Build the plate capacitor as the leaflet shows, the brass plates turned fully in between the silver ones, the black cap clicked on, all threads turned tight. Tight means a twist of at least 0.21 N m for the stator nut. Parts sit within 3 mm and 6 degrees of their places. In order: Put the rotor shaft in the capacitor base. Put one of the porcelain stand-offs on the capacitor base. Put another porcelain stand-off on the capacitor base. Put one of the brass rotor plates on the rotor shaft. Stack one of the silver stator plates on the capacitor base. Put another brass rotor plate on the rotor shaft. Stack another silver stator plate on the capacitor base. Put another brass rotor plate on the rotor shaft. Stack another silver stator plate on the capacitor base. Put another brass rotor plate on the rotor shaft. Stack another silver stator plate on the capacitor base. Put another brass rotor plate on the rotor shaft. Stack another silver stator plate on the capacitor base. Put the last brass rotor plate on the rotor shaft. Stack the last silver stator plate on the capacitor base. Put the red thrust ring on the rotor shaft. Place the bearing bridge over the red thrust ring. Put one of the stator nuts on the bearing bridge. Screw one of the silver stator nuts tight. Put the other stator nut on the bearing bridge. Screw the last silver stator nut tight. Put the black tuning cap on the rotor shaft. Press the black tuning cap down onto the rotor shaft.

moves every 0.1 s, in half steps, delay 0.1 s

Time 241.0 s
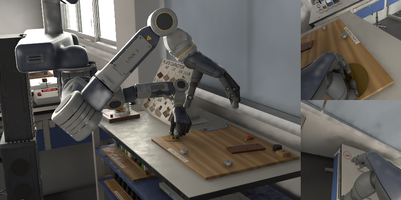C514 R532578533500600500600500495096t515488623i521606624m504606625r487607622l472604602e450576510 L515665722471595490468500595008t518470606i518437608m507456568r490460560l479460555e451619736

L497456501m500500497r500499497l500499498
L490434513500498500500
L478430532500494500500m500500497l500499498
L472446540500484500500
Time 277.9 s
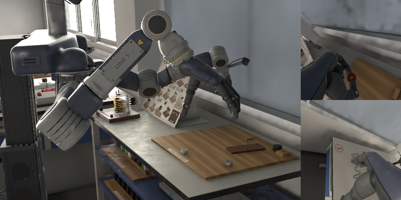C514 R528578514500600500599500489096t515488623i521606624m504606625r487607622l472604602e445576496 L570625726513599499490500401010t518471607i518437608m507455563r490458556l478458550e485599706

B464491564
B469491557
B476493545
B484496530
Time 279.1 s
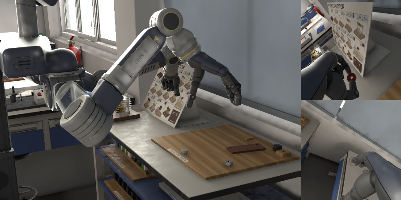C514 R533578536500600500599500514096t515488623i521606624m504606625r487607622l472604602e457576499 L521625752514599502515500401010t518471607i518437608m507455563r490458556l478458550e444599713

hold
hold
L475498522
L452498545
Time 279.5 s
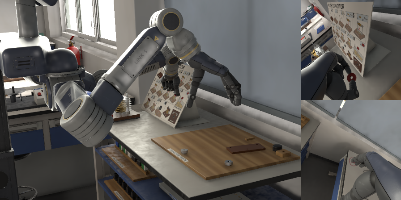C514 R533578537500600500599500514096t515488623i521606624m504606625r487607622l472604602e457576499 L521625752513599502515500401010t518471607i518437608m507455563r490458556l478458550e444599713

L434500563
L424502574500502500500
L422502580
L423500578t499496497r500499500
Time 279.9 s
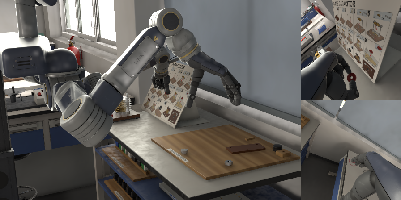C514 R533578537500600500599500514096t515488623i521606624m504606625r487607622l472604602e457576499 L509625765513599502514500401010t518471607i518437608m507455563r490458556l478458550e434604719

L424500576e445508531
L422500575e446504529
L421500577500502500500e450504524
L424500576e455502520
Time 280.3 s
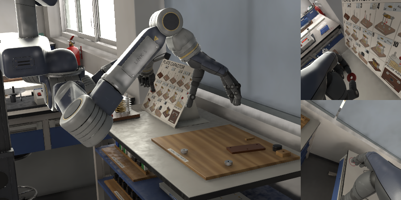C514 R533578537500600500599500514096t515488623i521606624m504606625r487607622l472604602e457576499 L492625782513599502514500401009t518471607i518437609m507455563r490457556l478458550e422606726

L424500576e457498519
L424500576e460494517
L421500577e462492516
L422500575501502498500e465490515
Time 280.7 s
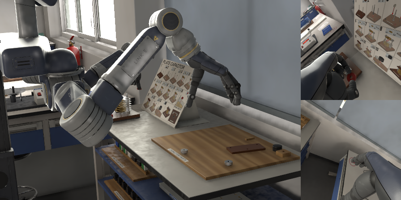C514 R533578537500600500599500514096t515488623i521606624m504606625r487607622l472604602e457576499 L476625799513599502513500401009t518471607i518437609m507455563r490457556l478458550e412606731

L424502576e468484514
L424502576e475476518
L424506576e478474516
L428514571502502501500
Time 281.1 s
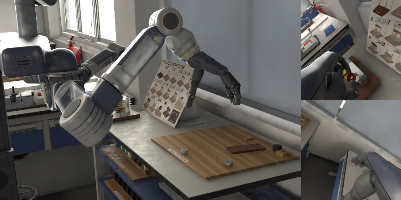C514 R533578537500600500599500514096t515488623i521606624m504606625r487607622l472604602e457576499 L460626816514599501512500401009t518471607i518437609m507455563r490457556l478458550e405602734

L444524554
L464532532
L483524514
hold
